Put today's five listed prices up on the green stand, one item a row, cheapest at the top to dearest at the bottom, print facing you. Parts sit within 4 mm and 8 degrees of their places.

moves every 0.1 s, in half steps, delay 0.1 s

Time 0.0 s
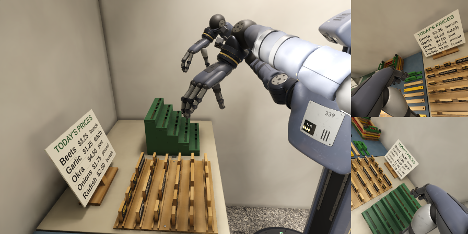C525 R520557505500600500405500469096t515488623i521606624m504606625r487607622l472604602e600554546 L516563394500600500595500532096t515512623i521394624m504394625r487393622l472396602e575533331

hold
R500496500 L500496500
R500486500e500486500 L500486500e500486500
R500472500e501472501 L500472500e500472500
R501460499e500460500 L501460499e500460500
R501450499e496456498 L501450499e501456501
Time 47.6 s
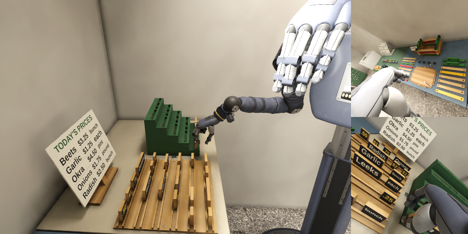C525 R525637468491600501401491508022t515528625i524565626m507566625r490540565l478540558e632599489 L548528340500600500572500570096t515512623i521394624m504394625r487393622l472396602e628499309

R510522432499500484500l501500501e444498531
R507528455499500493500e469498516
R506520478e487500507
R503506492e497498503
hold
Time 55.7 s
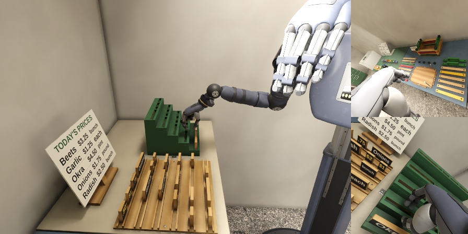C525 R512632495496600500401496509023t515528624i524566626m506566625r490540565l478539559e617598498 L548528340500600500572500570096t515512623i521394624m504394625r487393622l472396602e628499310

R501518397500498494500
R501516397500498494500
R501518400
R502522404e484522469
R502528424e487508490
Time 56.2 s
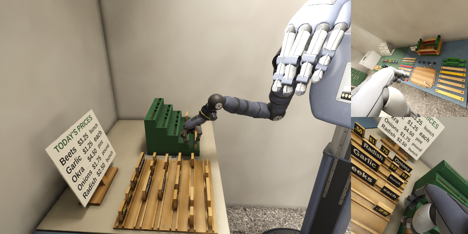C525 R512637468500600500400500508023t515528624i524566626m506566625r490540566l478539559e612607488 L548528340500600500572500570096t515512623i521394624m504394625r487393622l472396602e628499310

R501530449e493506493
R502520476
R502508493
hold
hold
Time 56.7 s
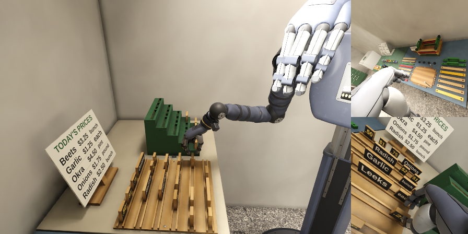C525 R512642458500600500400500508023t515528624i524566626m506566625r490540566l478539559e610609485 L548528340500600500572500570096t515512623i521394624m504394625r487393622l472396602e628499309

R500524503
R500546503t500504500i500495500m500497500e507496504
R500544500m500496501e504494507
R500530500t500504500i500494500e503498503
R500516500t500504500i500494500m500495500e503500497
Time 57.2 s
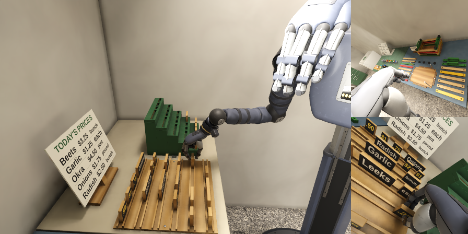C525 R512650458500600500400500508016t515532624i524562626m506563625r490540566l478539559e611609486 L548528340500600500572500570096t515512623i521394624m504394625r487393622l472396602e628499309

Rt500504500i500494500m500494500e501500499
Rt500504500i500494500m500494500
Rt500499500i500499499m500495500
Rt500504499i499497499m500499499
Rt501510497i499495498m500497498r500501498l501501499
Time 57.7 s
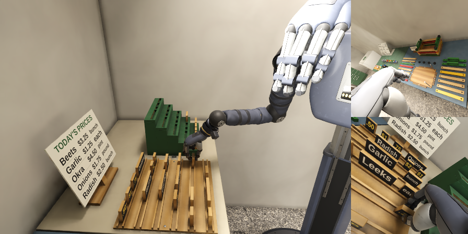C525 R512651458500600500400500508010t515532625i524557626m506557626r490540566l478539559e612609485 L548528340500600500572500570096t515512623i521394624m504394625r487393622l472396602e628499309

R500496500t501517495i498493498m500496497r500500497l501501497
R500472500i498492497m500494497
R500444503i498491497m499493497r500500497
R498422516r500500497l500500498
R496412531t502515495l500500498
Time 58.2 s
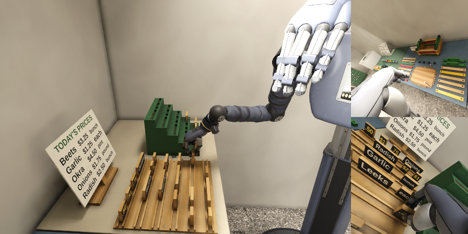C525 R512643459500600500400500508008t515535624i524557626m506558625r490540562l479540556e611608487 L548528340500600500572500570096t515512623i521394624m504394625r487393622l472396602e628499309

R493418556r500500497l500501498
R490434576
R492450590r500501497l500501498
R494462597
R496474600
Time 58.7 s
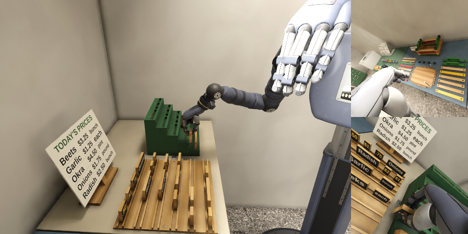C525 R510625478500600500400500508007t515535624i524557626m506557625r490541559l479541553e608600498 L548528340500600500572500570096t515512623i521394624m504394625r487393622l472396602e628499309

R499484603r499501498l500501498
R502492603504500507500
R505496603508500517500
R508500603511502529500r500502499
R510502603513502534500
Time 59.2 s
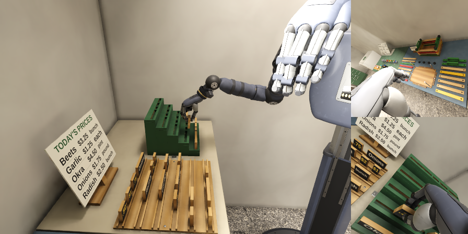C525 R510622506492600503401491508007t515535624i524557626m506558625r490542556l478542551e615593504 L548528340500600500572500570096t515512623i521394624m504394625r487393622l472396602e628499309

R510506603513502534500
R508508598512502530500
R505518578508502520500
R504526554505502511500
R501520527
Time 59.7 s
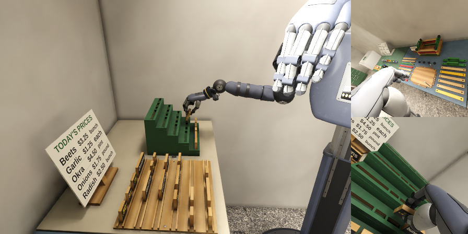C525 R512624530467594513406466507007t515535624i524557626m506557625r490543556l478542551e626591501 L548528340500600500572500570096t515512623i521394624m504394625r487393622l472396602e628499309

hold
hold
hold
hold
hold
R499524499499502499500
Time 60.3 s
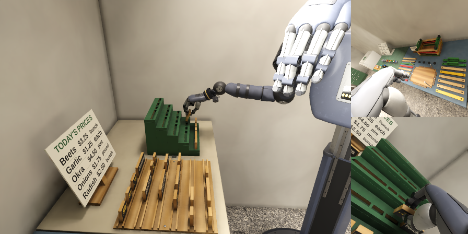C525 R512626532466593514407465507007t515535624i524557626m506557625r490543556l478542551e626591501 L548528340500600500572500570096t515512623i521394624m504394625r487393622l472396602e628499309

R497544497494504497500
R497540497
R499522499499502499500
R504510496
R509504492
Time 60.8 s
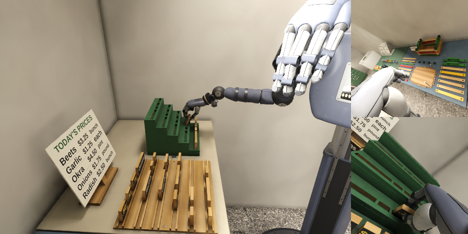C525 R511634532468594512406467510007t515535624i524557626m506557625r490543556l478542551e624594499 L548528340500600500572500570096t515512623i521394624m504394625r487393622l472396602e628499309

R503502492497500491500
R493502496495498480500
R487506504492498477500
R486512508486498477500
R487514510485498478500
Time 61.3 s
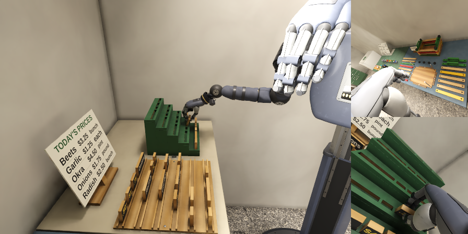C525 R511635531478597509403477510007t515535624i524557626m506557625r490543556l478542551e621592503 L548528340500600500572500570096t515512623i521394624m504394625r487393622l472396602e628499309

R488516508486498480500
R493512504492498486500
R496506501
hold
hold
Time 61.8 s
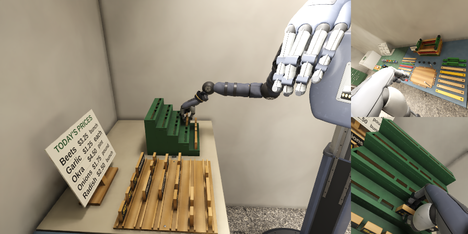C525 R509637532492600499401492510007t514535624i524557626m506557625r490543556l478542551e612588509 L548528340500600500572500570096t515512623i521394624m504394625r487393622l472396602e628499309

Rt502511497i499493498m500495498
R501500499t501504499i500498499m500498499
Rt500499500i500501500m500501500
R503494500t500498500i500502500m500502500
R503470497t500497500i499503500m500503500
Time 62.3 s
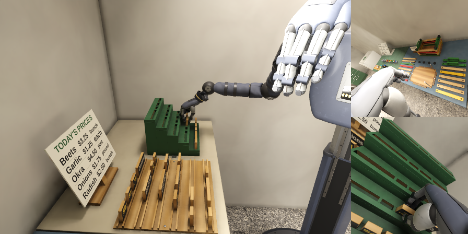C525 R509637532492600499401492510009t515534625i524558626m506558626r490543556l478542551e613588509 L548528340500600500572500570096t515512623i521394624m504394625r487393622l472396602e628499309

R502444490t500496500i500504500m500504500e503502497
R504438463i499506500m500504500r500498504l501498502e506518486
R506450431i500504500r500499503l500499503e513518482
R508474407t501498500i500503500m500503500r500498507l501498506
R508498396i500501499r500500504l500499504
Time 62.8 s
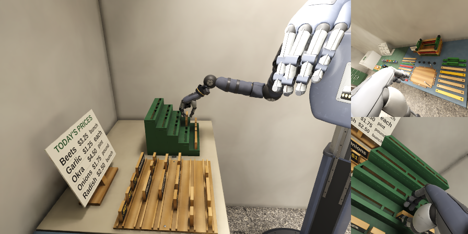C525 R510625525492600499401492510019t514530625i524564626m506564626r490542558l478540553e615590507 L548528341500600500572500570096t515512623i521394624m504394625r487393622l472396602e628499310

R511510393i500501499r500500504
R511510393r500500502l500500502
R508510393499498499500r500500502
R508510393r500500502
R508510393500498497500r500500502l500500501
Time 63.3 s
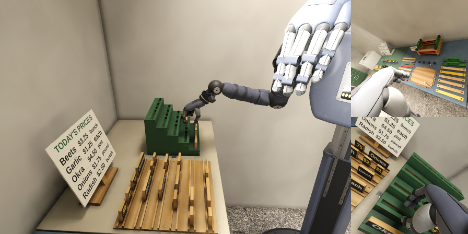C525 R512627496492600499401492510022t515529624i524565625m506566626r490541564l478539558e618597498 L548528340500600500572500570096t515512623i521394624m504394625r487393622l472396602e628498309

R509510394r500499501
R508510393500500497500r500499501l501500501e484526474
R510510391499500496500e476518487
R509510394499498496500e472522477
R509510394500498497500e471532458
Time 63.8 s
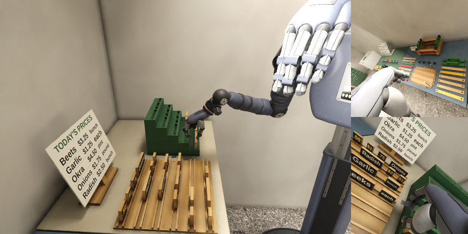C525 R514629467494600500401494510022t515529625i524565625m506566626r490540566l479539559e614605490 L548528340500600500572500570096t515512623i521394624m504394625r487393622l472396602e628499309

R508510393500498497500
R510510391500498497500e461530454
R511510393499498496500e453520468
R509510394e453520459
R508512396500500497500e459526440
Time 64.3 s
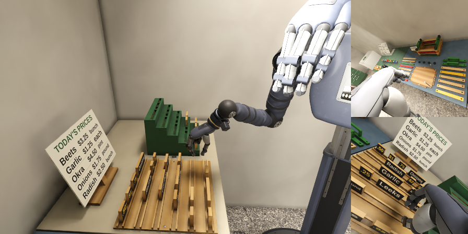C525 R517632438497600500400497508022t515529625i524565625m506566626r490540566l479540559e605613479 L548528340500600500572500570096t515512623i521394624m504394625r487393622l472396602e628499310

R509512394502500496500e453522442
R510510391e447514448
R509510394500498497500e458514438
R509510394e456512437
R511510393e455508438
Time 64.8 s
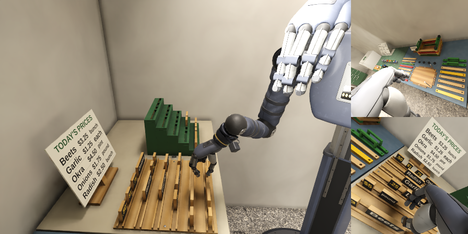C525 R519635409500600501400500508022t515529625i524565625m506566626r490540566l479540559e592618464 L548528340500600500572500570096t515512623i521394624m504394625r487393622l472396602e628498309

R509512394e450502439
R508516398e452498444
R506522420e454494464
R505528445e471494478
R503520475e489498491
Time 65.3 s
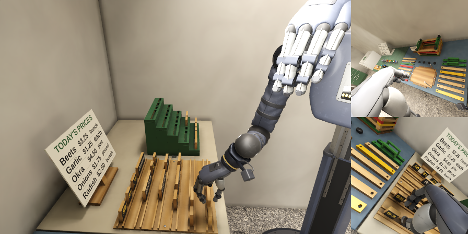C525 R521639382500600501400500508022t515528625i524565625m506566626r490540566l479540559e579618449 L548528340500600500572500570096t515512623i521394624m504394625r487393622l472396602e628499309

hold
hold
hold
R500524500
R500544500t500505500i500497500m500495500
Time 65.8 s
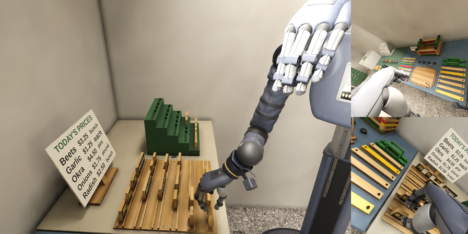C525 R521642379500600500400500508022t515528625i524565625m506566626r490540566l479540559e578618448 L548528340500600500572500570096t515512623i521394624m504394625r487393622l472396602e628499309

R501544501i500496500m500494500
R500530500t500505500i500496500
R500516500t500505500i500496500m500494499
Rt500505500i500496500m500494499
Rt500505500i500496500m500497500
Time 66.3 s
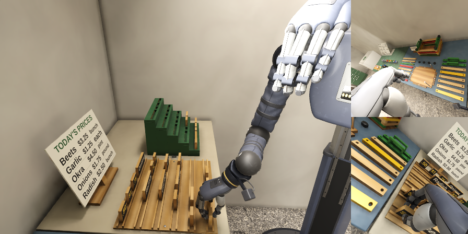C525 R521651379500600500400500508012t515534625i524561625m506560626r490540566l479540559e580619449 L548528340500600500572500570096t515512623i521394624m504394625r487393622l472396602e628499309

Rt500500499i500495500m500500499
Rt500504499i500499500m500498499
Rt500509497i499497499m500495498r500500499
R501494501t501515495i499496498m500493497r500500497l500500497
R500468500t501517494i498494497m500492496
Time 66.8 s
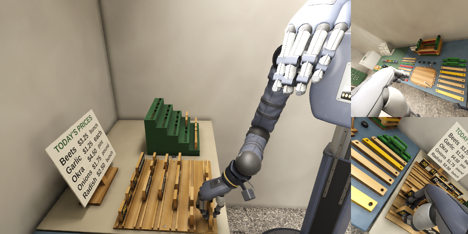C525 R521651379500600500400500508009t515535625i524559626m506558626r490540566l479540559e580619449 L548528340500600500572500570096t515512623i521394624m504394625r487393622l472396602e628499309

R499438501r500500497
R498412504t501515495i499493497m499491496r500500497l501500498e475494485
R498402516i499493498l501501498e468492489
R496420551r500500497l501501498
R492448585r500500497l500500498
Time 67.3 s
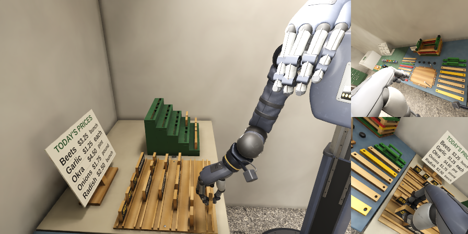C525 R521633380500600500400500508007t515536624i524559625m506558625r490540561l479540555e575618447 L548528340500600500572500570096t515512623i521394624m504394625r487393622l472396602e628499309

R492474604
R492490613m500492497r500501497l500500498
R490496614
R490496612
R492496610r499501499l500501499e537468600
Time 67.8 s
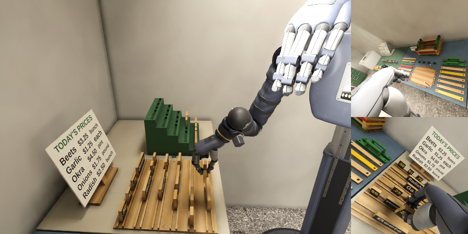C525 R519626408500600500400500508007t515536624i523559625m506558626r490541557l479540552e579615468 L548528341500600500572500570096t515512623i521394624m504394625r487393622l472396602e628499309

R490498612
R489496613
R492496613r500501499l500501499
R492496613
R490498612
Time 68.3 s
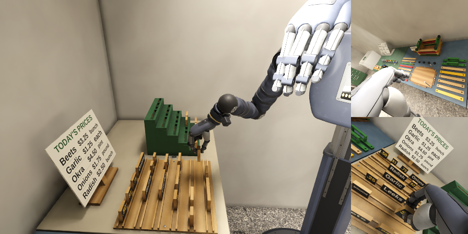C525 R516625438500600500400500507007t515536624i523559625m507558626r490542556l478541551e592605492 L548528341500600500572500570096t515512623i521394624m504394625r487393622l472396602e628499309

R490498612503502506500
R493496612505502511500
R493496612508502514500
R493496612509502519500
R495498610511502523500
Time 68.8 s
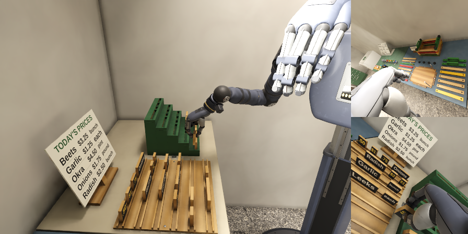C525 R514624468494600503401494508007t515536624i523559625m507558626r490542556l478542551e611594504 L548528340500600500572500570096t515512623i521394624m504394625r487393622l472396602e628499309

R495498610511502523500e571486490
R495498610511502523500e558490486
R493498612511502523500e545480498
R492500610509502519500e531472509
R493502606507500516500e515484505
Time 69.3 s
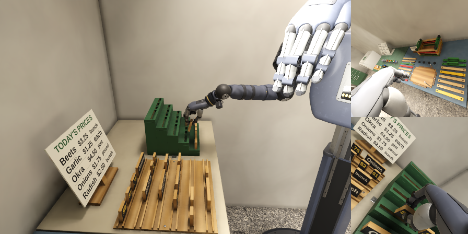C525 R512623499474596513404473508007t515536624i523559625m507558626r490542556l478542551e627588504 L548528340500600500572500570096t515512623i521394624m504394625r487393622l472396602e628499309

R494512586504500510500e507492502
R496522562e500500500
R496516531501502501500
R500506508
R501500499501500501500
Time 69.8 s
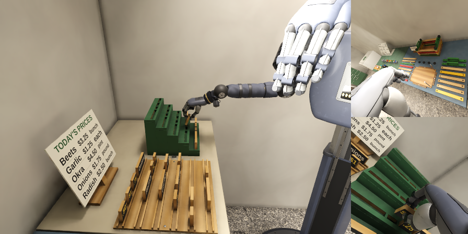C525 R511626519467593516406466507007t515536624i523559625m507558626r490542556l478542551e629585505 L548528341500600500572500570096t515512623i521394624m504394625r487393622l472396602e628499309

hold
hold
R502522496506498500500
R503540494510496502500
R502536496t501514496m499491496r500501500
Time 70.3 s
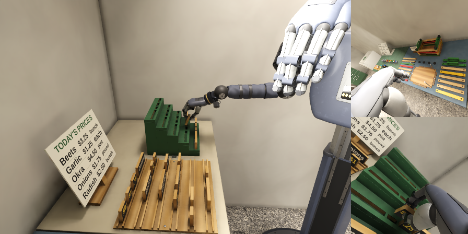C525 R511628519466592518407465506007t515536624i523559625m507558626r490542556l478542551e629586504 L548528340500600500572500570096t515512623i521394624m504394625r487393622l472396602e628499309

R501522499503498500500
R504510496
R507506493499500499500
R502502493496500490500
R493502496493498481500e474492522
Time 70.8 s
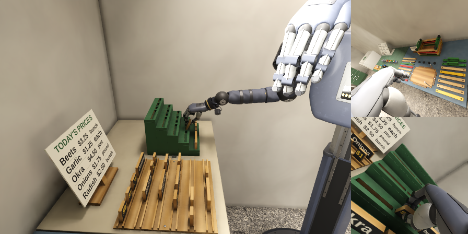C525 R512634518466592520407464503007t515536625i523559625m506557626r490543556l478542551e630589501 L548528340500600500572500570096t515512623i521394624m504394625r487393622l472396602e628499309

R487504504489498477500e463490527
R486508511484498477500e458488526
R486512514482498478500e456492520
R486514511483498480500e457500513
R491512505490498487500e473504506
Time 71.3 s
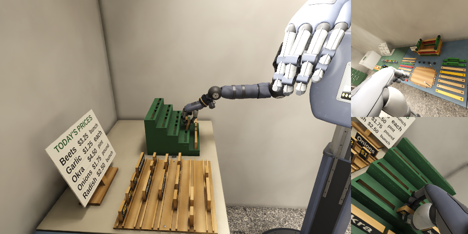C525 R509635519483598509402483505007t515535625i523558625m506557625r490543556l478542551e620586508 L548528340500600500572500570096t515512623i521394624m504394625r487393622l472396602e628498309

hold
hold
hold
Rt501512496i500496498m500494497e500508494
R503502500t500504499i500498499m500498499e500514489
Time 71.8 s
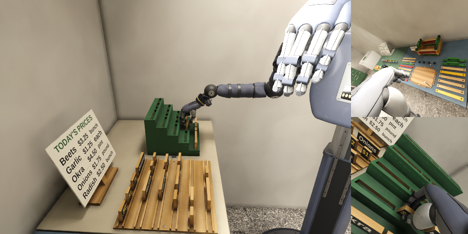C525 R508636519488599504401488504007t515535625i523558625m506557625r490543556l478542551e617586509 L548528340500600500572500570096t515512623i521394624m504394625r487393622l472396602e628499309

Rt500499500i500501500m500501500e500518486
R503496500t500497500i499502500m500502500e502516487
R503472500t500496500i499503500m500503500e501502499
R503448492t500495500i500504500m500503500
R505440465i500504500m500504500r500498503l500498504
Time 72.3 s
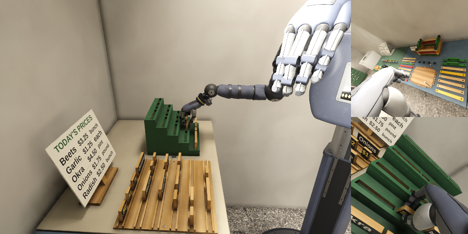C525 R509634519489599504401489504013t515533625i523561625m506560626r490543556l478542551e617589506 L548528340500600500572500570096t515512623i521394624m504394625r487393622l472396602e628499310

R509452434i501503500r500497504l500499503
R512476411t500498499m500503499r500499505l501498506
R514500398499500499500r500499503l500500503
R514512396i500501500l500500503
R512514397499500496500m500501500r500500502l500500502
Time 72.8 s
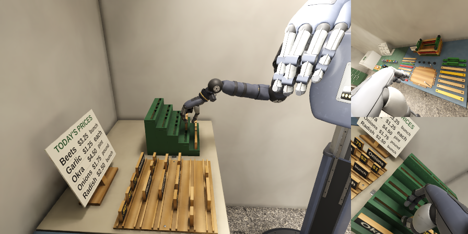C525 R511625501489599504401489505021t515529624i524565625m506565625r490541561l478540556e619592504 L548528340500600500572500570096t515512623i521394624m504394625r487393622l472396602e628499310

R514514398r500500502
R515514397499500496500
R514514396497502494500r500500502l500500501
R512512397497502494500r500500502
R512512397497500494500r500500502e475526471
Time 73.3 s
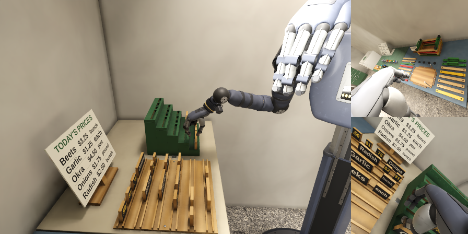C525 R515629473492600503400492506023t515528624i524566625m506566625r490541563l478540558e617602493 L548528340500600500572500570096t515512623i521394624m504394625r487393622l472396602e628499310

R514514398497500494500r500500502l501499501e468518484
R514514398497502494500e467526471
R514514398497502494500
R514514396497500494500e464530451
R514514396497500494500e457522464
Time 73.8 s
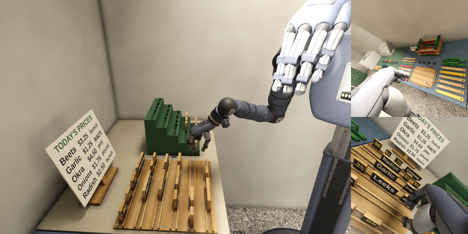C525 R518632446497600501400497507023t515528624i524566625m506566625r490540566l479539559e609610483 L548528341500600500572500570096t515512623i521394624m504394625r487393622l472396602e628499310

R515514397e460524455
R514514398e466526444
R514516398499500499500e457520452
R515518403e461514454
R510526424e480512459
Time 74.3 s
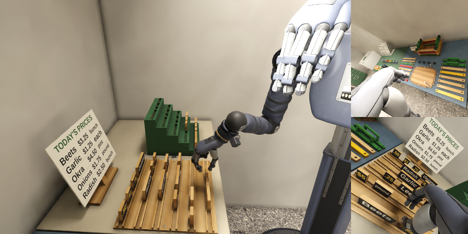C525 R522636417500600500400500508023t515528624i524566625m506566625r490540566l479539559e598617471 L548528340500600500572500570096t515512623i521394624m504394625r487393622l472396602e628499310

R508530448e488506476
R506520475e492500494
R502506493
hold
hold
